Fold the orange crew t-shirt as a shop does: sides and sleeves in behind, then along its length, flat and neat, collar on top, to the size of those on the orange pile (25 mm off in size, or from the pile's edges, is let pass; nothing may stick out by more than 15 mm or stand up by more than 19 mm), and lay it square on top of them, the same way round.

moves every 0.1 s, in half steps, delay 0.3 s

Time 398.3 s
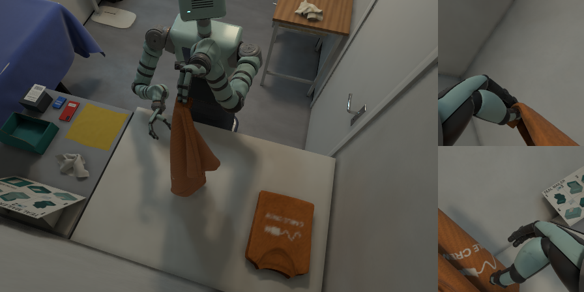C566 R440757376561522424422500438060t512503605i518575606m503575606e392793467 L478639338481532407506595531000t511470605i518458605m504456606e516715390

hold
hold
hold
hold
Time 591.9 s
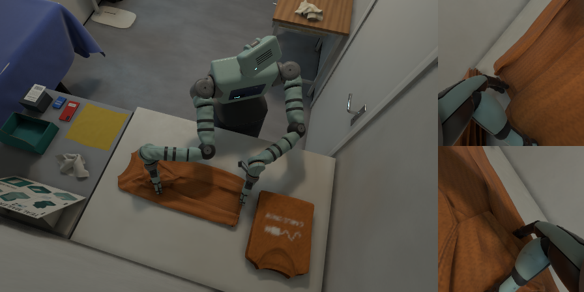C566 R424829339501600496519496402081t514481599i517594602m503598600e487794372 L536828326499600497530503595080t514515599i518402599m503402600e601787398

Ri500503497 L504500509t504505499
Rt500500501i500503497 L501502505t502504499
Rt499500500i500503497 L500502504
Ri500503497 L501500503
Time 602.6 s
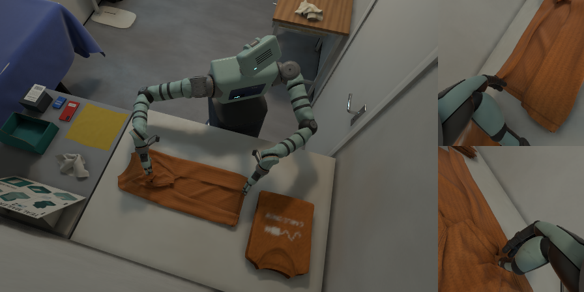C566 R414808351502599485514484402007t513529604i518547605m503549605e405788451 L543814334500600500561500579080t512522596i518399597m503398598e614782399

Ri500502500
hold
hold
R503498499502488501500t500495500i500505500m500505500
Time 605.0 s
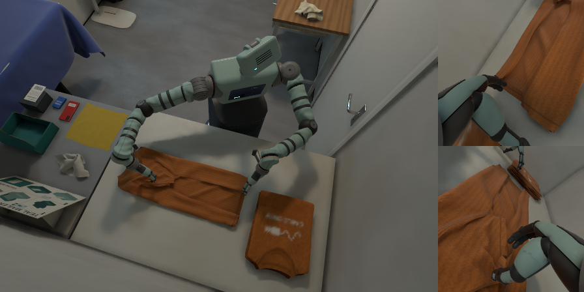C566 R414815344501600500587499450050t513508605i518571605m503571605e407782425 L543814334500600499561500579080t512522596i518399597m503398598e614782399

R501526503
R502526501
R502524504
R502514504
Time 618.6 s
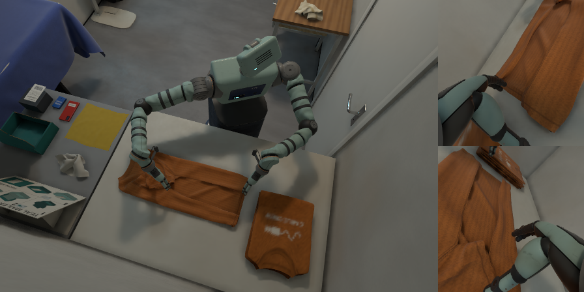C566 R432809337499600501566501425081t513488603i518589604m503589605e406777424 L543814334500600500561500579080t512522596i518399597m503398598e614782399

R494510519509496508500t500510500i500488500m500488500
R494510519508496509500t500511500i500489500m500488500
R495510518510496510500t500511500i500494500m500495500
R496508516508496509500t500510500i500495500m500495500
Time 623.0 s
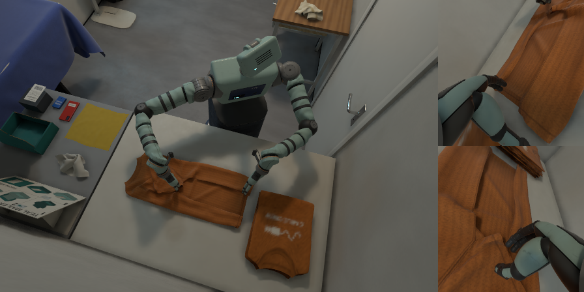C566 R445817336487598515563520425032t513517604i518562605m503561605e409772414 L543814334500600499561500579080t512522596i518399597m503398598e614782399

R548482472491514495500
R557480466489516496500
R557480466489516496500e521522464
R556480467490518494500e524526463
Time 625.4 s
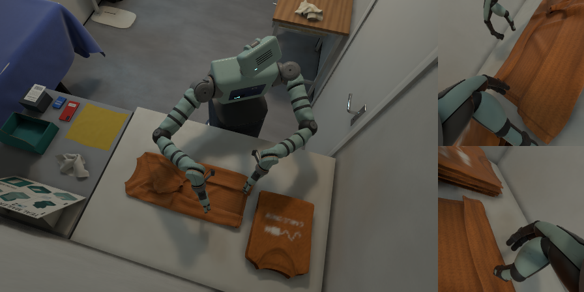C566 R488808307501600496526495404039t513513604i518565605m503565605e433783385 L543815335500600500561500579080t512513602i518409603m503409604e614782399

R532504484498504499500 L499500506i500512500m500512500
R532504484498504499500 L499500506t500492500i500512500m500511500
R532502484500504500500 L500500504t500488500i500505500m500505500
R531504486500504500500 L500500504502500501500t500488500i500504500m500504500
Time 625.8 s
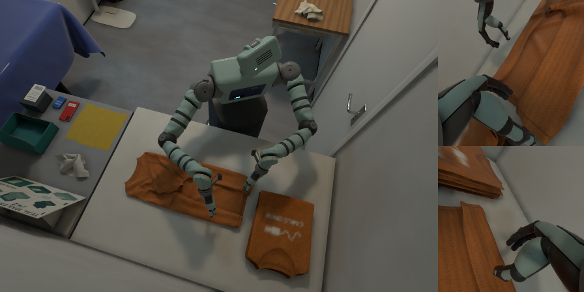C566 R495810303500600496522496403040t513513604i518566605m503565605e440785380 L542815335500600499561500579068t512503605i517422605m503423606e614783399

R531504486497506501500 L500500504t500499500
R532504484 L500500504t501494500i500508499m500505499
R532504484500504500500 L500500504t500497500i500501500m500501500
R531504486500506500500 L500500504t500493500i500503500m500502500
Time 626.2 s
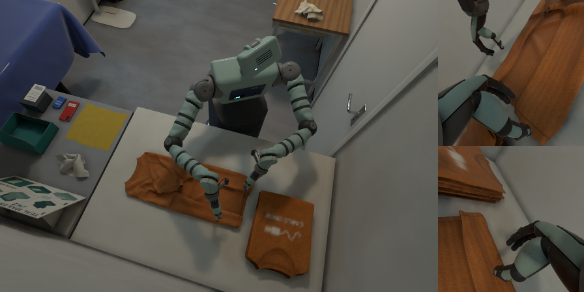C566 R501812299501600496519496402040t513513604i518566605m503565605e447786376 L542816336500600500561500579047t512492605i517432605m503433605e614783399

R531504486 L500500504t500498499i500497500m500498500
R532504484500504500500 L498500503t500499500m500499500
R532504484500506500500 L498500503t500501500
R531502486 L500500504
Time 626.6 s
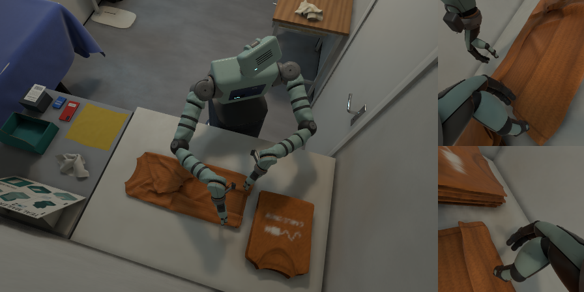C566 R508813294501600496515496401040t513513604i518566605m503565605e455787373 L541817336500600500561500579039t513488605i517436605m503436605e614783399

R531504486498504499500 L500500504
R530506487497506501500 L500500504500502500500
R524514491500504500500 L499508506
R515520495 L497516505
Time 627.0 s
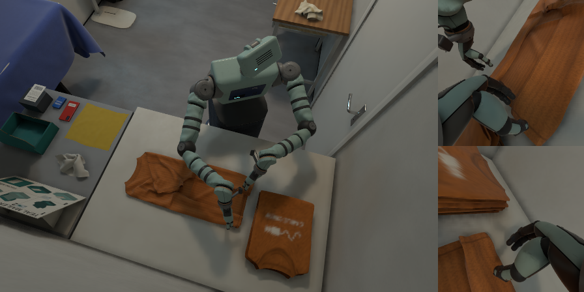C566 R514815291500600497512497401040t513513604i518566605m503565605e464786370 L541818336500600500561500579040t513487604i517434605m503435605e613784399

R510524499 L497520505
R510526499502500501500 L497522505
R510526499 L497522505
R512524500 L498518503
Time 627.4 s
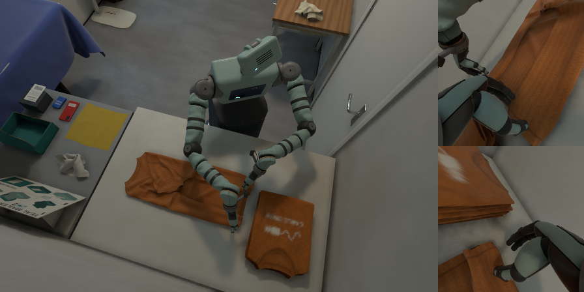C566 R520819287501600497509497400040t513513604i518566605m503565605e471786369 L540820337500600500561500579040t513487605i517434605m503435605e613785400

R506514501 L500510504
hold
hold
hold
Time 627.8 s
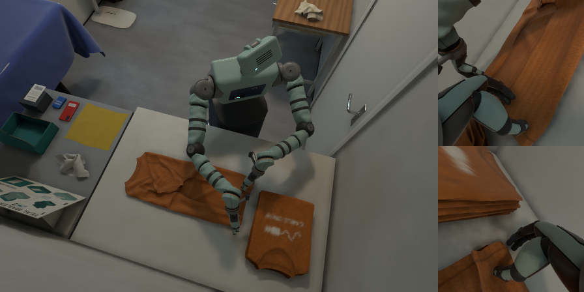C566 R522826286500600498509498400040t513513604i518566605m503565605e474788369 L540826337500600501561500579040t513487605i517434605m503435605e612788400

hold
R502498504502498501500 L502498501
R501502503509498501500 L502504501
R501504503512500500500 L501506503
hold
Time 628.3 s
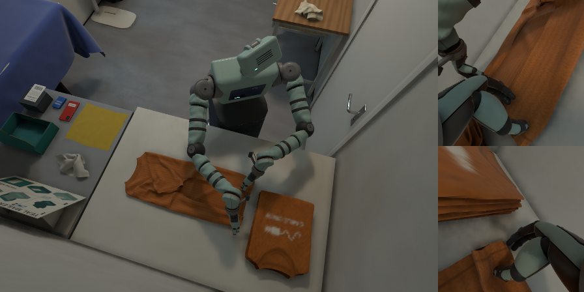C566 R522826286500600498509498400040t513513604i518566605m503565605e474788370 L540826337500600500561500579040t513487605i517434605m503435605e612789400

R501496503
R499498502 L501498503
R500500504 L501500503
R500500504
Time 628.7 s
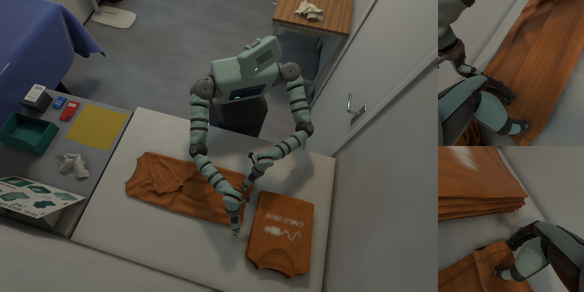C566 R523827286500600504510504401040t513513604i518566605m503565605e477787369 L540827337500600500561500579040t513487605i517434605m503435605e612789401

L501500503
R501500503 L501502503
Li501501501m501499500
R501502503
hold
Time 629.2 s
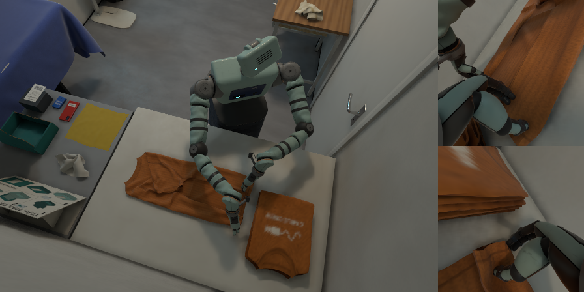C566 R523828286500600504510504401040t513513604i518566605m503565605e477787369 L540828337500600500561500579040t513487605i517434605m503434605e612790401

L499502502
hold
Lm500500501
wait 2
Li500500499m499499501
R500500504t500506500i500495500m500495500 Lt500495500i500506499m499505500
R499500506 L498502499
R499502509i500495500 L497502498t500495500m500505500
R499502509t500505500i500495500m500496500 L497502498t500495500i500504500m500505500
R499500506i500495500m500496500 L499502497t500495500i500504500m500505500
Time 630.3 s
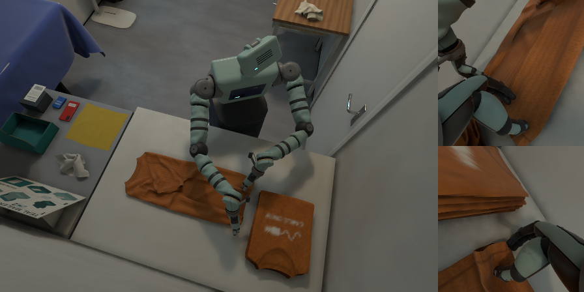C566 R523828286500600504510504401040t512513604i518566605m503565605e478787369 L540828337500600500561500579039t513487605i518435605m504435605e612790401

R499502506t500504500i500495500m500496500 L499502497t500495500m500505500
R498502508t500504500i500495500m500496500 L497502498t500495500i500504500m500505500
R498502508i500495500m500496500 L497502498t500495499i500504500m500505500
R500502507t500503500i500495500m500496500 L498502496t500494499m500505500
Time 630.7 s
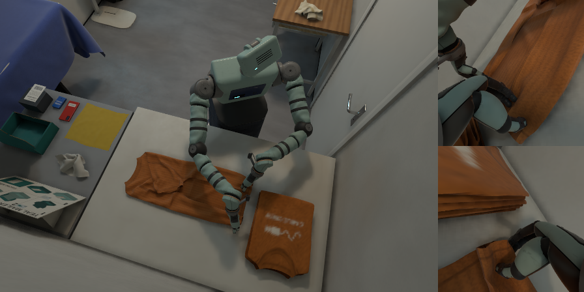C566 R523828288500600504510504401028t512518604i518559605m503559605e476788369 L539828336500600500561500579029t512482605i518441605m503441605e611790400

R500502507t500504500i500494500m500496500 L498502496t500495500i500504500m500505500
R499502509i500494499m500496500 Lm500505500
R499504509t500503500i500494499m500496500 L498502499t500496500i500503500m500505500
R499504509t500503500i500494499m500495500 L498502496t500494499i500503500m500505500
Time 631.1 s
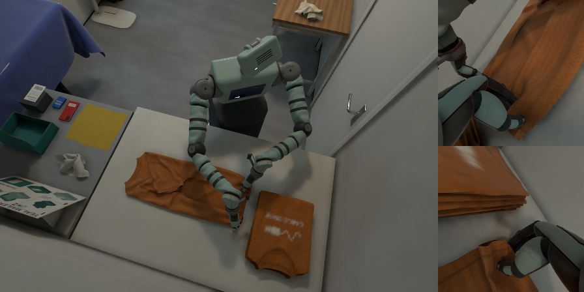C566 R522828289500600504510504401018t512523604i518553606m503554605e475789370 L538828335500600500561500579018t512477604i518446605m503447605e610789400

R498502508t500503500i500495500m500495500 L496502495t500493499i500503500m500505500
R499502506i500495500m500495500 Li500503501m500505500
Rt500503501i500494500m500495500 L500504500t500499500i500503501m500505500
Ri500493499m500495500 Li500504500m500506499
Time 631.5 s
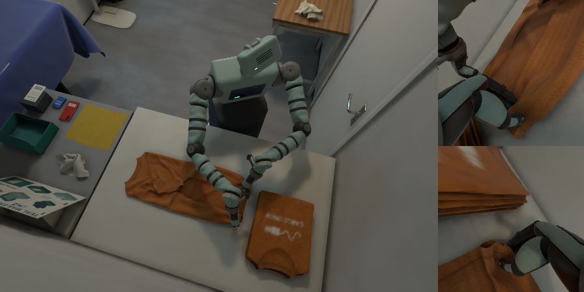C566 R522828290500600504510504401009t513527604i518547605m503549605e474790370 L537828334500600500561500579011t512475605i518450605m503452605e608789400

Rt500504501i500492498m500494500 Li500506499m500502499
Rt500501500i499496499m500493499 L502502501i500506499
R499502502t500507498i499493497m500496498 Li500506499
Rt501517494i498487495m501494496 L502504501
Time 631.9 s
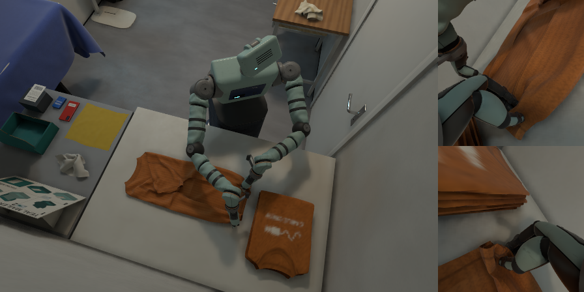C566 R522828291500600504510504401004t513529605i518545606m503545606e473790370 L537828334500600500561500579008t512475605i518454606m503456606e608789399

Rt502525491i498482492m501492495 Lt501492499i499503499m501501500
Rt502526489i497481491m501491495 L501502503t501483495i499508496m501504498
R501500503 Lt502476492i498513494m501507497
Lt503473490i498514493m500509496
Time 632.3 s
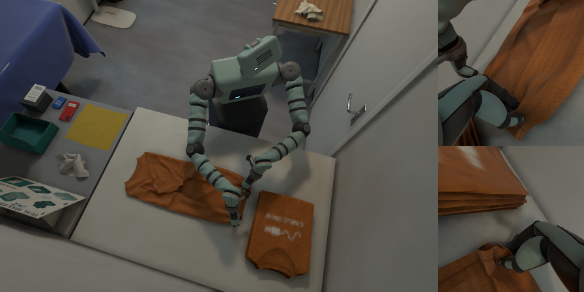C566 R522828290500600504510504401002t513528605i519543606m503542606e473790370 L537828334500600500561500579007t512476605i518457606m503456605e608789399

hold
Lm501509496
Lt503473490i497514493
hold
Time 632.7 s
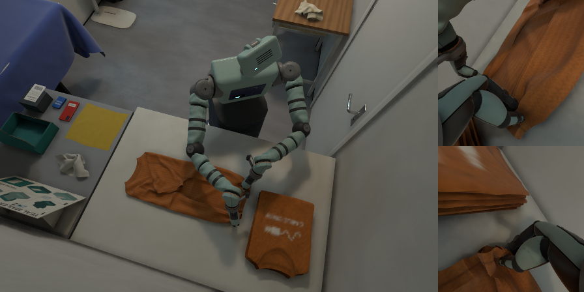C566 R522828291500600504510504401001t513529605i518543606m503542606e473790370 L537828334500600501561500579003t512475605i519461605m503457605e608789399

Li497515493
hold
hold
hold
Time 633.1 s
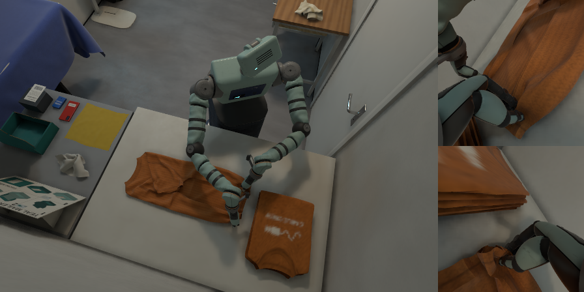C566 R522828291500600504510504401000t513529605i518543606m503542606e473790370 L537828334500600500561500579002t513473605i517458605m505457606e608789399

R499492502 L501494503499500502500
R499484502497500501500 L502486504497500501500
R502480501 L502480504497498501500
R501476503496500500500 L501476505496498502500
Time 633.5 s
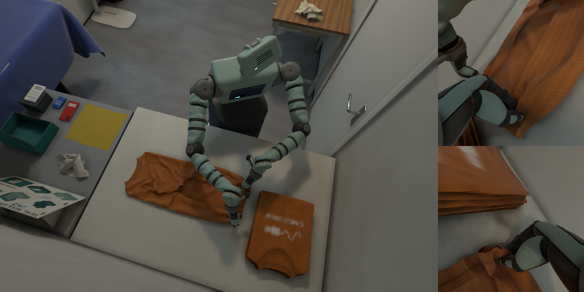C566 R522827291500600504510504401000t513529605i518543606m503542606e473790370 L537827334500600500561500579002t513473605i518459605m505457606e608789399

R501474503 L501476505
R502476504496500500500 L501478505497500501500
R500478504496500500500 L500478504496500502500
R495478504496500500500 L497478505
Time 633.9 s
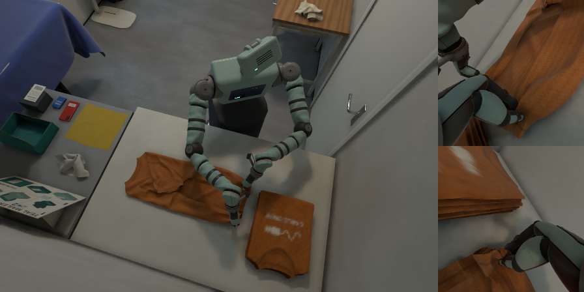C566 R522824290500600502510502400000t513529605i518543606m503542606e472789370 L537824334499600498561502579002t513473605i518459605m505458606e609788399

R496476502496500500500 L497478505499500502500
R496476502496500500500 L496476507498500503500
R495476504494500499500 L498476508496500502500
R495478504494500499500 L499478506496500502500
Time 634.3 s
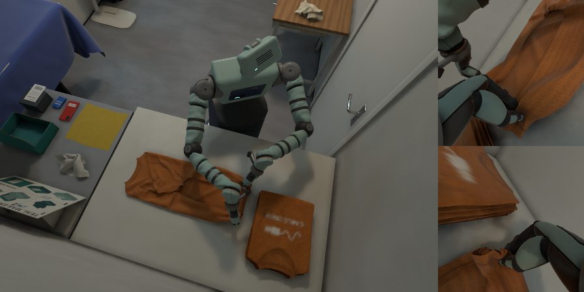C566 R522819290500600498510498400000t513529605i518543606m503542606e471788370 L537819335497600496561504579002t513473605i518459605m505458606e610786399

R495478504496500500500 L497478505
R495476504496500500500 L497476505496500502500
R498476503494500499500 L497476505
R498478503496500500500 L499480506498500503500
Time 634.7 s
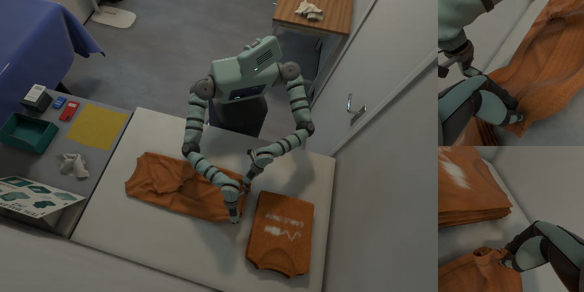C566 R521815290501600495510494401000t513530605i518543606m503542606e468787370 L536815335496600494560507579002t513473605i518459605m505458606e611785399

R498486503497500501500 L500486504
hold
hold
hold
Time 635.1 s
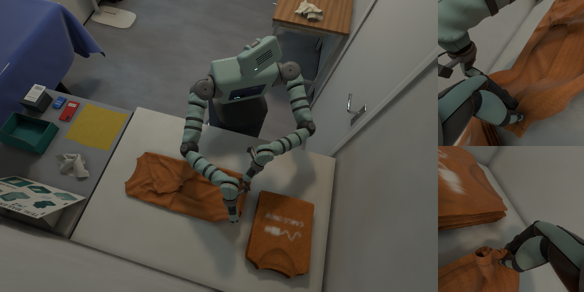C566 R520811290501600491510491401000t513530605i518543606m503542606e466786370 L535811336494599492560510579002t513473605i518459605m505457606e612783399

R500494504 L501496503498500499500
R500482504498500499500 L501484503
R499472502495500497500 L500472504497500498500
R501466503495500497500 L500466504496502500500
R501466503495500497500 L499466502496502500500
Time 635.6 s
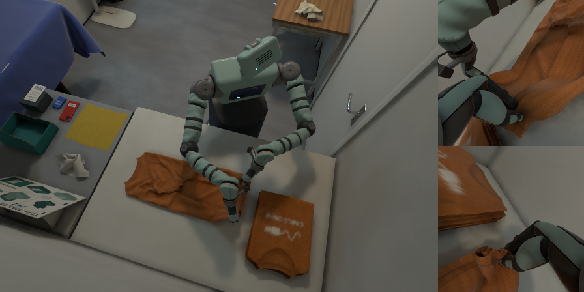C566 R520810290501600491510491401000t513530605i518543606m503542606e466786370 L535810336494599492560510579002t513473605i518459605m505457606e612783399

R501466503495500497500 L501466503496500500500
R501466503496502495500 L501466503496500500500m499509495
R501466503 L499466502497500498500
R500468504497500498500 L501468503497500498500
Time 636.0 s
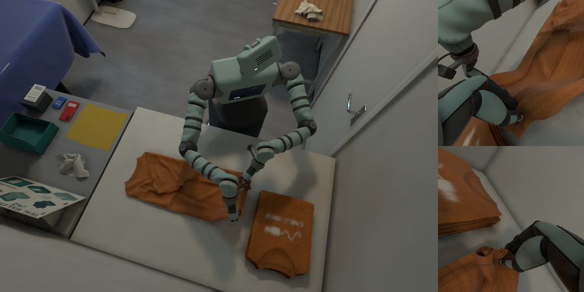C566 R519804290503599487509487401000t513530605i518543606m503542606e465784370 L535804336494599489561512578002t513473605i518459605m505457606e612780398

R501466503495500497500 L501468503496500500500
R501466503495500497500 L501466503496500500500i497516492
R501466503495500497500 L501466503496500500500
R501466503496500495500 L498466503496500500500t503473489
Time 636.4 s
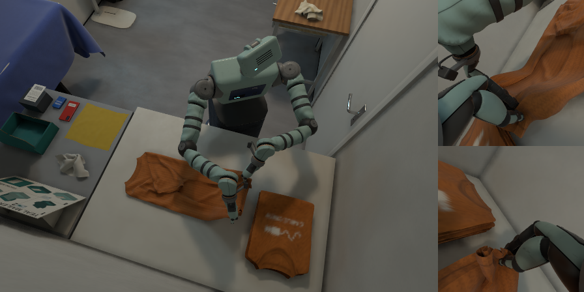C566 R519798290506599484508484402000t513530605i518543606m503542606e464782369 L535798336495599486561514578002t513473605i518459605m503458606e612776397

R499466502496500495500 L498466503496502500500i497516492m501510495
R499466502495500497500 L500468504496502500500
R501466503495500497500 L501468503497500498500
R500466504495500497500 L501466503497500498500
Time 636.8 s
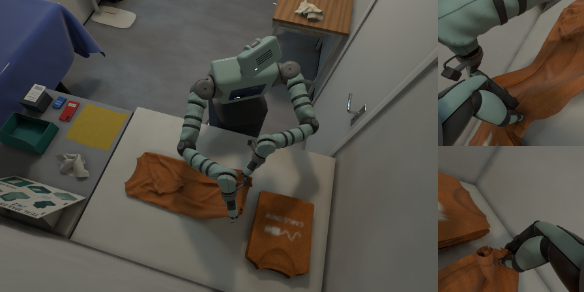C566 R519791290509598481508480402000t513530605i518543606m503542606e464780369 L534791335496598483561516578002t513473605i519459605m503458606e612772396

R498468503495500497500 L498466503494500499500
R498468503494502494500e496488500 L497468505494500499500
R497468505492502493500 L498468503494500499500
R497468505491500495500 L498468503495502497500
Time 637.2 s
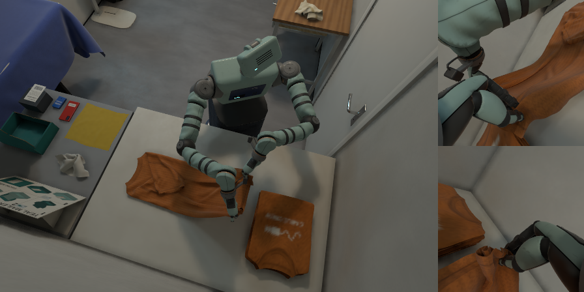C566 R519784289511597477507476403000t513530605i518543606m503542606e463778369 L534784335497598480562518577002t512473605i518458605m501458606e611768396

R498468503492500493500 L498468503495502497500
R498468503494500494500 L498468503494500499500
R497468505493502496500 L498468503494500499500
R497468505491502495500 L499468506495500497500
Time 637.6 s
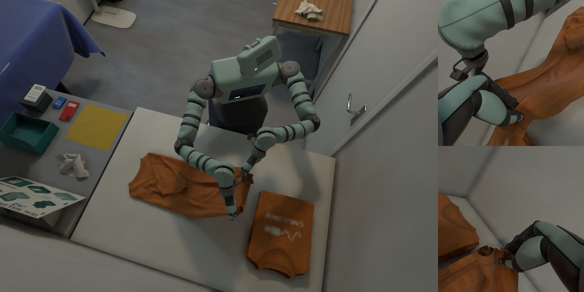C566 R518778289515595472505471404000t513530605i518543606m503542606e461776369 L533778335498597476563520575002t512473605i518458605m501458606e610764396

R497468505492500493500 L497468505495502497500
R498468503492500493500 L498468503494502499500
R498468503492500493500 L498468503494500499500
R498468503494502494500 L500468504495500497500
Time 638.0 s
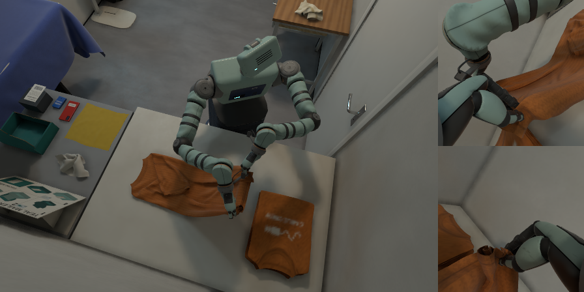C566 R518771289519592467503466406000t513530605i518543606m503542606e460775369 L532771335500596472563522574002t512473605i518458605m501458606e609760395

R497468505493502496500 L498468503495500497500
R497470505491500495500 L498470503494500499500
R500480504 L500480504
hold
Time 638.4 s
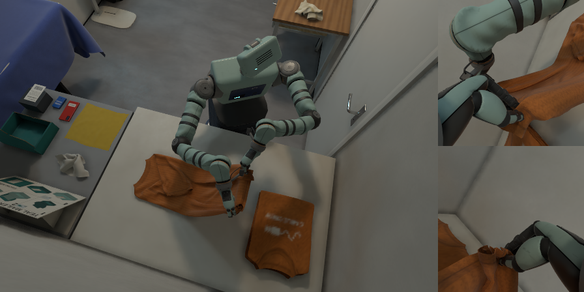C566 R517765289523590462501461408000t513530605i518543606m503542606e458774369 L532765335501595468564524573002t512473605i518458605m501458606e608756395

hold
hold
hold
hold
